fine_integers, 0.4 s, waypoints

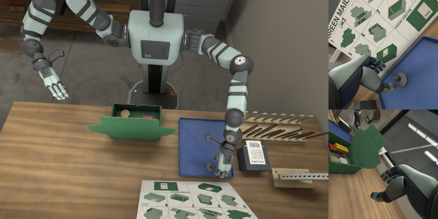R 409 -378 1031, 34 25 -91, 75 51 42, 46, tips 13 10 104, 17 69 105, 4 68 106, -10 69 102. L 672 309 905, 0 0 -100, -100 -1 0, 50, tips 13 -8 104, 18 -71 105, 3 -71 105, -11 -71 103. Base. Camera 759 14 1687, -41 6 -91, -3 100 7
40896,-37760,103108,13565,25604,5822,4599,1260,991,10446,1741,6870,10523,362,6829,10567,-1015,6863,10167,67171,30901,90480,22286,-22106,24,4981,1257,-831,10440,1756,-7090,10548,328,-7054,10491,-1060,-7094,10254,0,0,0

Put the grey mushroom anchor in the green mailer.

40896,-37760,103108,13454,25676,5781,4630,1274,967,10445,1796,6788,10577,358,6848,10571,-1012,6881,10169,67171,30901,85480,22137,-22233,6,3579,1264,-1533,10442,1755,-6305,10549,329,-6248,10493,-1059,-6253,10255,8,32,2
